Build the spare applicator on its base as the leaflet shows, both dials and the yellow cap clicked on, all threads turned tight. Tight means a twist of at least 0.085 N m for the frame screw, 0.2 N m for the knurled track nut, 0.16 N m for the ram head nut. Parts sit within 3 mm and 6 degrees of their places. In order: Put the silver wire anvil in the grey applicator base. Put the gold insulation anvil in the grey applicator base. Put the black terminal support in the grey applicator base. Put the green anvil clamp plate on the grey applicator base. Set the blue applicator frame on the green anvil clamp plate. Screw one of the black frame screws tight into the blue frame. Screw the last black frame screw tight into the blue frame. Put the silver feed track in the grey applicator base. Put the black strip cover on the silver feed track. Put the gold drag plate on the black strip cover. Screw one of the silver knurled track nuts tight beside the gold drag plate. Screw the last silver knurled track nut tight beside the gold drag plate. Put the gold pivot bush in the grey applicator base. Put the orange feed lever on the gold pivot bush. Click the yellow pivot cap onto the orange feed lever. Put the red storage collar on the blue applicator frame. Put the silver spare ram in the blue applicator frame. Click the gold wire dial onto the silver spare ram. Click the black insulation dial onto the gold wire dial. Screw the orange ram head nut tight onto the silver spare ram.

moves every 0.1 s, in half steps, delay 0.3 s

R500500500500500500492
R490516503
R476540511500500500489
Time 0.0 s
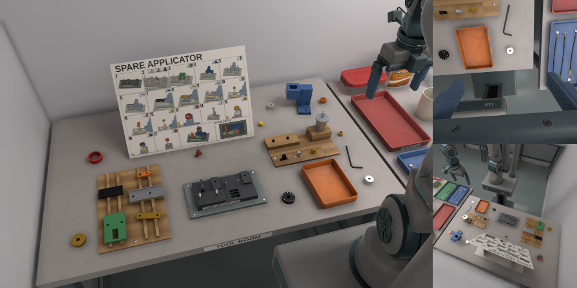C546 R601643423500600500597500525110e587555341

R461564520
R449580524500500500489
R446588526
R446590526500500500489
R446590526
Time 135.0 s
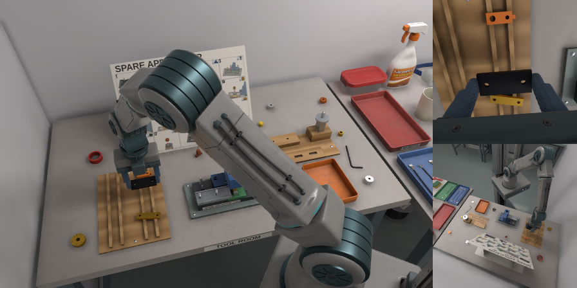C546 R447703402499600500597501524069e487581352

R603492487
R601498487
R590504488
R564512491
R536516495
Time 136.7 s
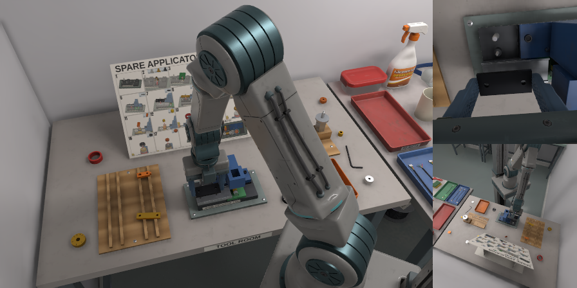C546 R487706397499600500597500524069e504571356

R500524500
R500524500
R500522500
R500512500
hold
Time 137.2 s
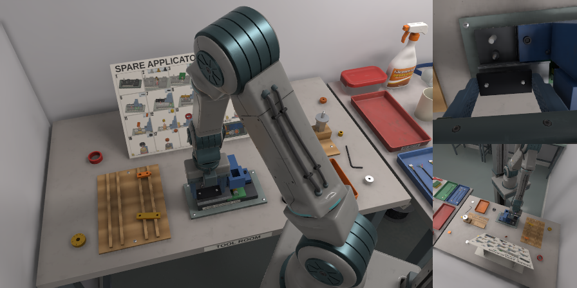C546 R487710397499600501597500523069e502573360

hold
R500500500500500500510
R502500499500500500508
hold
R500500500
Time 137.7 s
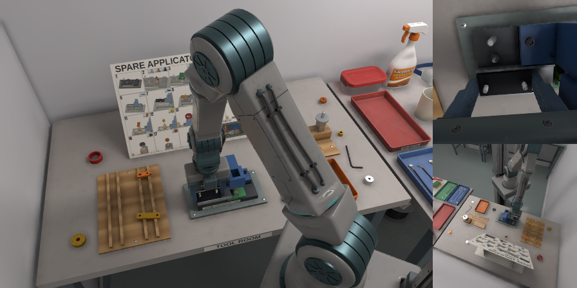C546 R487712397499600501597500523079e502574361

R497488499500496500500
R493464495500488500500
R489444476500478500492
R485440449500464500500
R482458423500456500496
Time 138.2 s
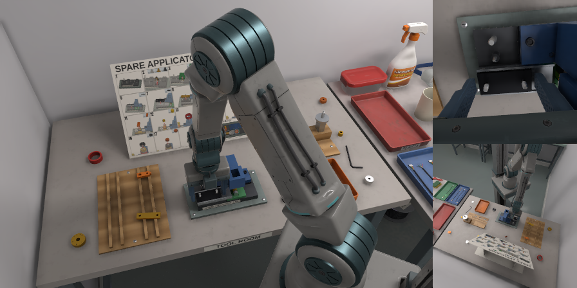C546 R486709397499600501596500527077e503572358

R482486407500456500500
R484506399499460498495
R483512397499460498500
R471514408500452500492
R453518425498440501500
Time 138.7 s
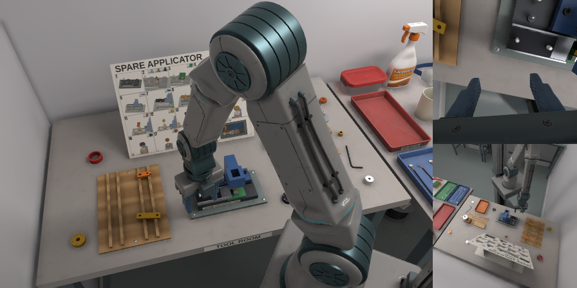C546 R482701377499600501581500559060e509565345

R435520466497434499494
R424520516499438498500
R424516557500448500495e453534538
R430514574500458500500
R433512580500460500495
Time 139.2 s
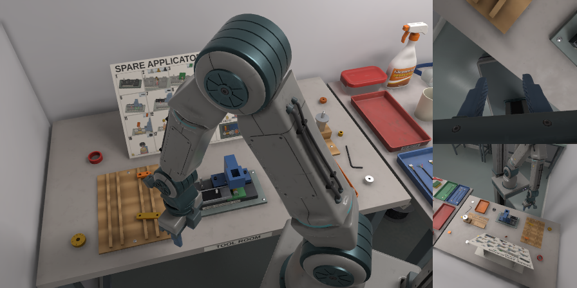C546 R469706364500600500542500591046e502568342

R432514578500458500500
R434518563500462500500
R444522539501472502500
R460518518501482502500
R481510506
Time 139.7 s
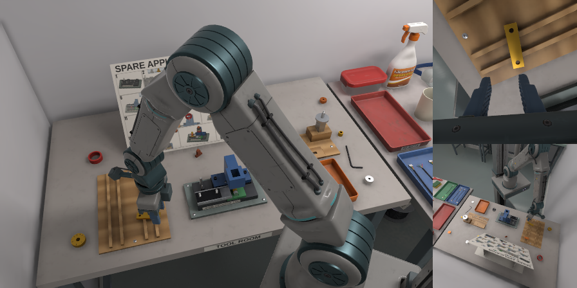C546 R451710383500600500505500600036e492578355

R496502500500498500497
R502500499500500500497
hold
R500500500
hold
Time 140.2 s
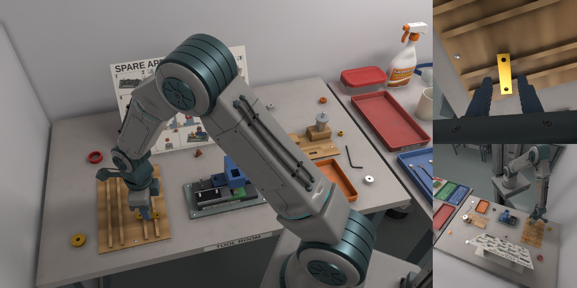C546 R446712385500600500497500600033e489582358

hold
R498518501500502500500
R498534501
R498532501
R498518501
R500508500
hold
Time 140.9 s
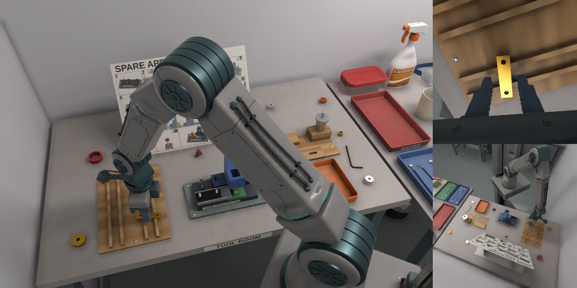C546 R446717385500600500498500600033e486585359

hold
R502500499500500500467
hold
R500500500
hold
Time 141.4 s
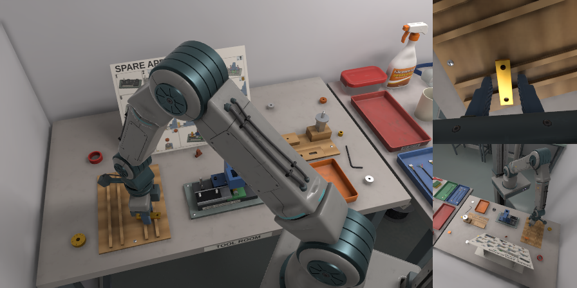C546 R445718385500600500498500600033e486585359

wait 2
R500478500
R505456502
R531444510501496502500
R561448518500492500500
R586454525500488500500
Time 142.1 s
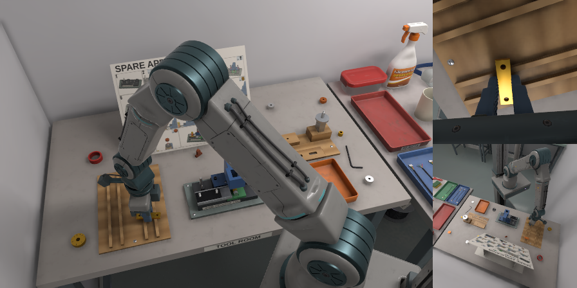C546 R445716385500600500498500600017e488583358

R595458526500486500500
R601462528500486500500
R601466528499486498500
R599480529499486498500
R594498527500486500500
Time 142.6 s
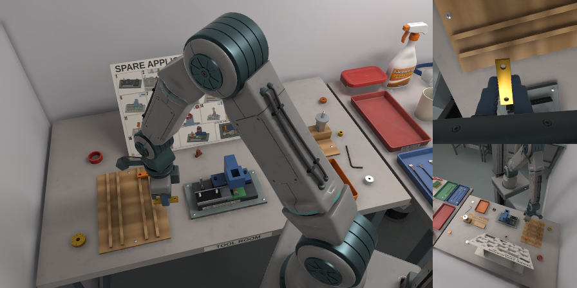C546 R464703390499600500489499599017e506571359

R569516521500488500500
R541526511499492498500
R516526505
R504520502
R500510500
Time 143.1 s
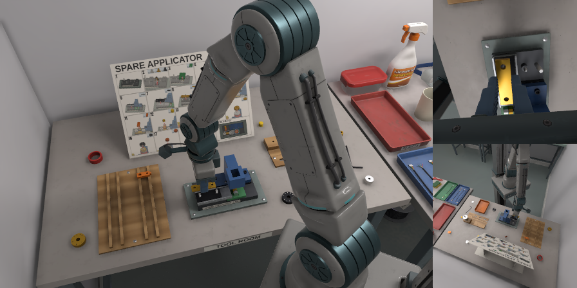C546 R486702397499600500477500597017e517568363

hold
hold
hold
R498502501
R498504501501500502500
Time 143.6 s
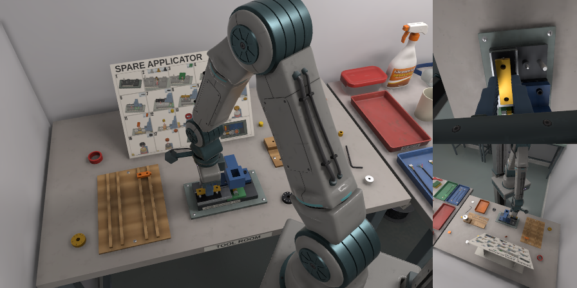C546 R487705397500600500476500597017e515569365

R498506501
R500508500
R500514500
R500518500
R500518500
R500516500
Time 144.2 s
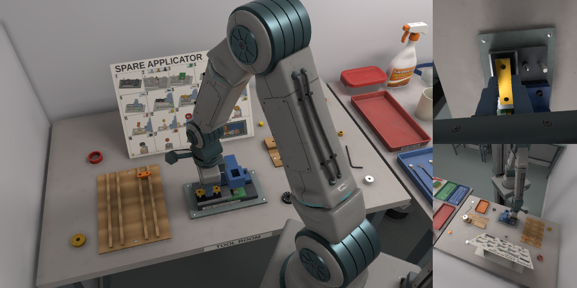C546 R487707397499600500476500597017e514570367

hold
hold
R500506500
R503502501
hold
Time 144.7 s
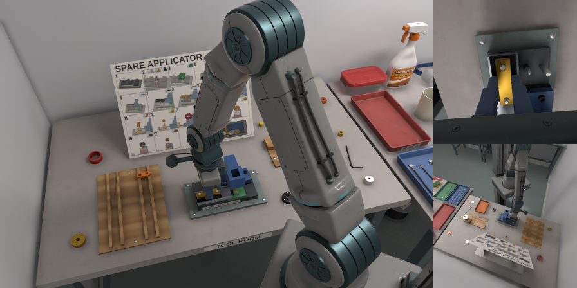C546 R487710397499600500476499597017e513572368

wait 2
R502500499
hold
R500502500
R500504500
hold
R500502500
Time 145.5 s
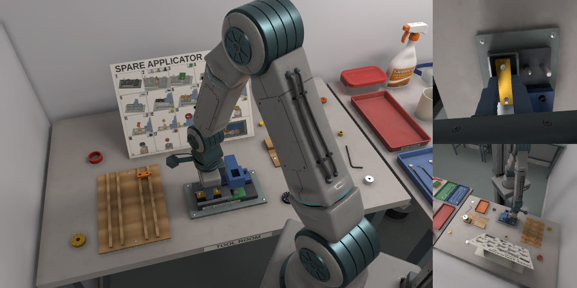C546 R487710397499600500476500597017e513572369

hold
hold
R500502500500500500510
R500502500500500500508
hold
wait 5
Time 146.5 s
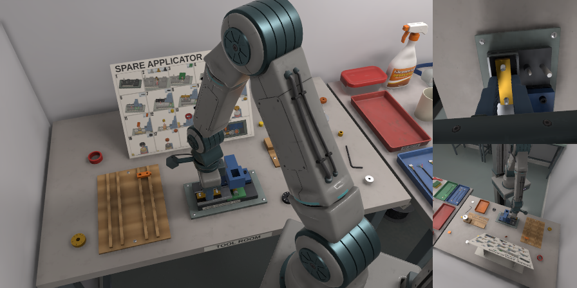C546 R487711397499600500476500597025e513572369

R501484502
R501456502500498500500
R502426503500494500503
R504404507500492500500
R514396513500490500500
R530402520500488500500
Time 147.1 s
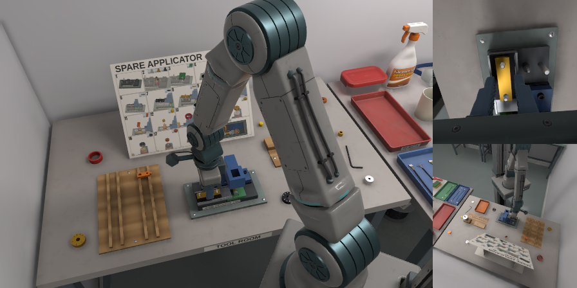C546 R487705397499600500475500597025e517568364

R556432530500488500500
R581474541499488498500
R596506547499490498503
R598520548500490500500
R600524547500490500500
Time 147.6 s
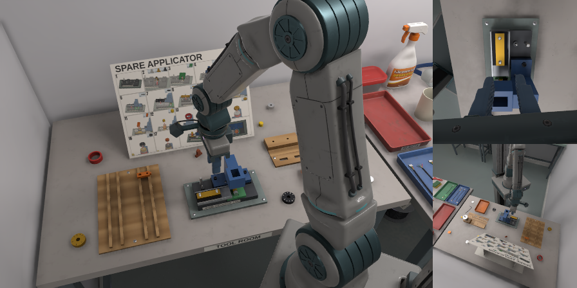C546 R496683403499600500466499594028e531560353

R600524547500490500500
R599526549502490499500
R596524551502490499500
R593526558502490499503
R585528569500490500500
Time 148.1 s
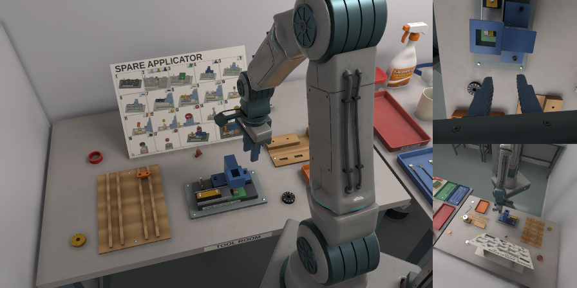C546 R521688415499600500457499590031e538562362

R573528580500488500500
R558528589501488497500e517542571
R541528596501488497500e511548572
R524528604502490499500e509554573
R508528608500490500503e506560572
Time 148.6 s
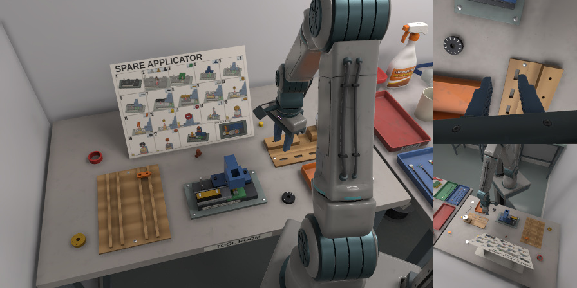C546 R543695433499600500449499586034e546570378

R495526609500490500500e500564569
R486524609502490499500e496568566
R483522608503490501500e494572563
R482522607503490501500
R481524608500490500500
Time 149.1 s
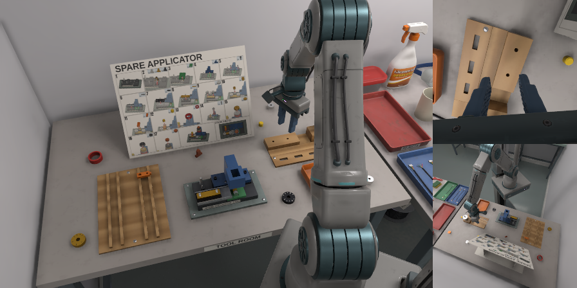C546 R547702460499600500441500581037e547586397

R482526609500490500504
R484528610502490499500
R491528597503490501500
R498528577503492501500
R505520553
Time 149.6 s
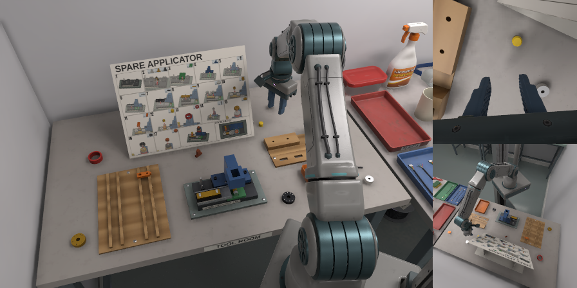C546 R542709489499600499434500575041e546611413

R503510526
hold
hold
R500518500
R499536503
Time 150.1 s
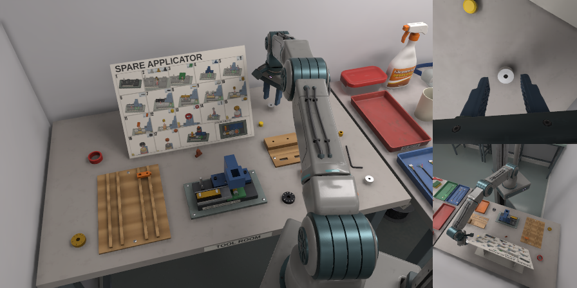C546 R542714503499600500430499572041e546629419

R499538503
R498524501
R499510498
hold
hold
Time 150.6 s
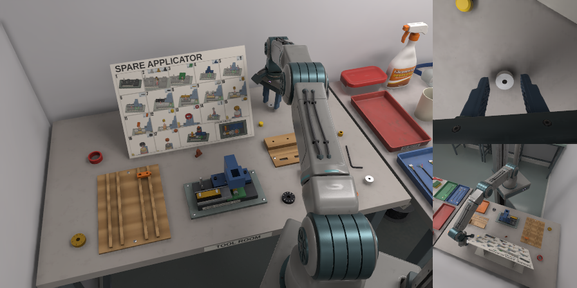C546 R542720503499600500430499572041e546633419

R500498500500500500460
hold
R500500500
hold
hold
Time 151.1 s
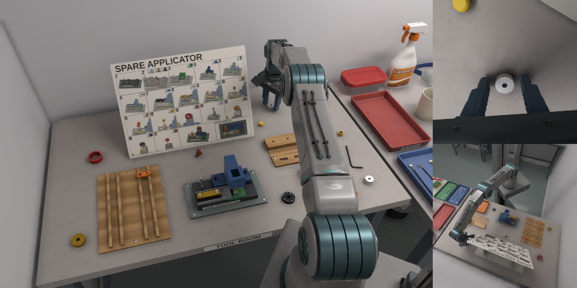C546 R542721503499600501430499572024e546633419

hold
R500478500
R502458495500498500500
R501446469500494500500
R504450438500488500500
R511456413500482500500
R519464400500480500500
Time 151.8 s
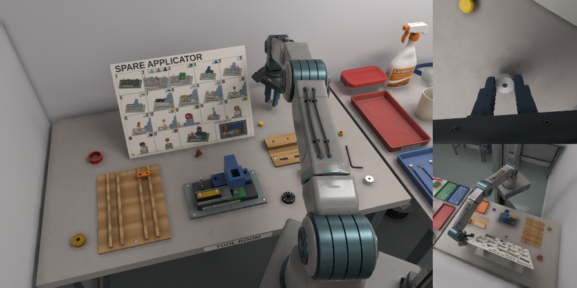C546 R542714501499600501429499571023e546625418

R523470395498482501500
R523470395497482499500
R523470395497482499500
R520470394499480498500
R520470394500480500500
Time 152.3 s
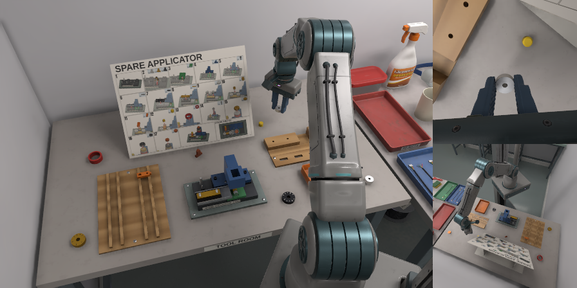C546 R547705476499600501419499558023e551595404

R516470394498480501500
R505468396498480501500
R490466398497478499500
R472464401497478499500
R457464407500478500500
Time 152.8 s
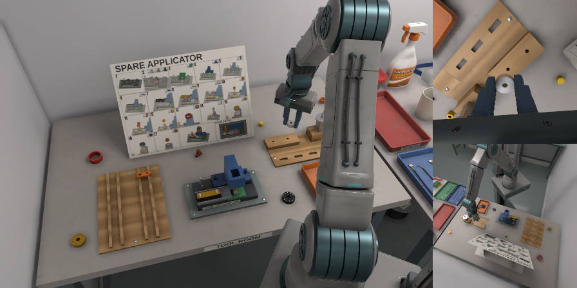C546 R551697449499600501410499543023e555576385

R441466416500478500500
R428466426498478501500
R416468437497480499500
R411468445498480501500
R407470449500480500500
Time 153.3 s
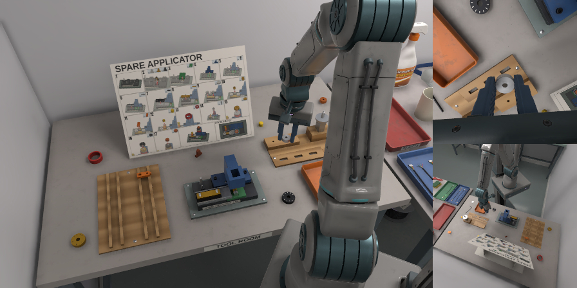C546 R539687426499600501403499523023e550564367

R405470450500482500500
R404472453498482501500
R404472453498482501500
R406480452498480501500
R411496452500478500500
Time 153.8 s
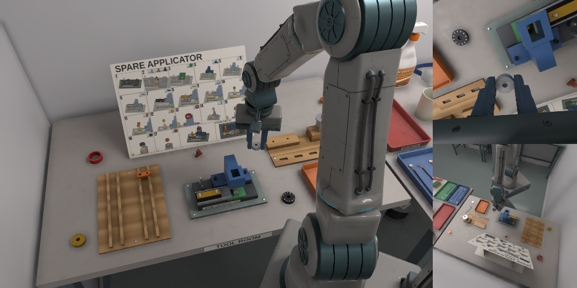C546 R515680412500600501400500506023e543559355

R428536458500476500500
R452574468500476500500
R474596478499480503500
R488598486499482503500
R497578490500486500500
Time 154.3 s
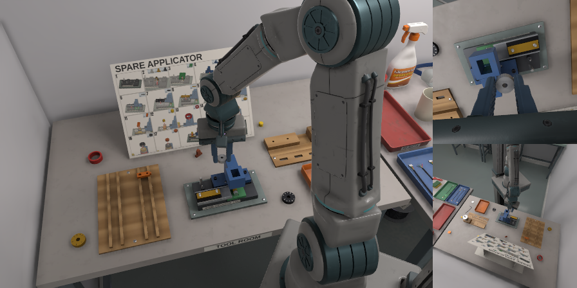C546 R495684401500600501401500486023e536561357

R498554492500492500500
R498532497
R500520500
R501510502
hold
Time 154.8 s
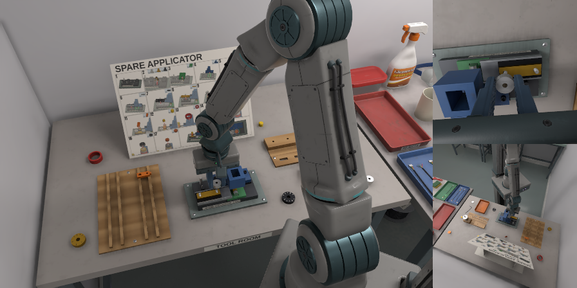C546 R493703398499600500403499477023e529568370

hold
hold
R500502500502498499500
R498504501
R498508501
R500510500
